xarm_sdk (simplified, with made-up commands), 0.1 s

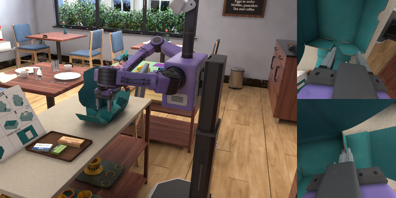R 571 -86 60, 35 3 -93, 7 -100 0, 2. L 497 138 95, 0 -1 -100, -100 -5 0, 62. Base. Camera -261 1392 722, 33 -87 -36, -93 -37 3
right.set_servo_cartesian([570.8, -85.9, 59.8, -179.9, -20.8, 3.8])
right.set_gripper_position(19)
left.set_servo_cartesian([496.7, 138.0, 94.9, 179.9, -0.5, -87.1])
left.set_gripper_position(564)
base.move(0.0, 0.0, 0.0)

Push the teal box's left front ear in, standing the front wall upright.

right.set_servo_cartesian([569.9, -85.3, 55.5, -179.9, -19.9, 4.1])
right.set_gripper_position(26)
left.set_servo_cartesian([525.0, 137.5, 90.2, 180.3, -0.5, -87.0])
left.set_gripper_position(561)
base.move(0.1, 0.0, 0.0)
